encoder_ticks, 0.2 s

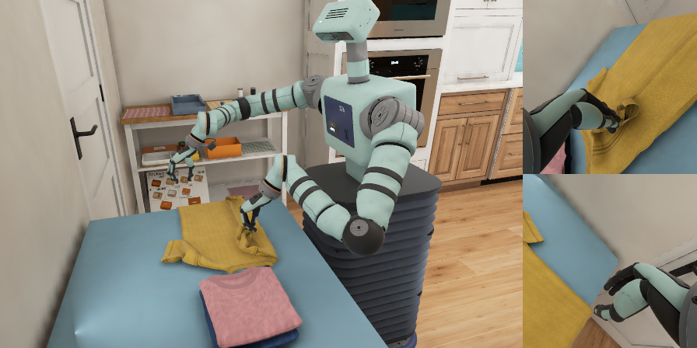R joints 72 46 -58 95 70 -89 88, 601 -128 121, 0 0 -100, 100 3 0, 28, tips 13 19 104, 18 60 105, 3 60 105. L joints 39 40 -47 128 58 -118 106, 427 120 46, -3 0 -100, -100 2 3, 0, tips 12 -40 104, 19 -44 106, 4 -35 103. Torso joints 217. Base. Camera 633 992 588, -24 -89 -39, -96 27 -2
2865,2577,1383,3131,2847,1039,3044,28,13,19,104,18,60,105,3,60,105,2496,2506,1514,3503,2712,706,3253,0,12,-40,104,19,-44,106,4,-35,103,217,0,0,2048

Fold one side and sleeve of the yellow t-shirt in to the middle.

2865,2577,1383,3130,2847,1040,3044,28,13,18,104,18,60,106,3,60,106,2539,2499,1548,3458,2831,672,3249,0,17,-70,88,16,-23,96,4,-29,99,217,0,0,2048
